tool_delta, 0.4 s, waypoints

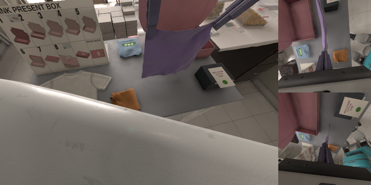R 261 188 359, -55 83 0, 20 13 -97, 2. L 36 185 312, 3 99 14, 20 13 -97, 2. Base. Head 15 62. Camera 1264, 0 88 47, 100 0 0

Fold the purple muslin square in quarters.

R512520517515498491498 L499520521516499501499 B500500500
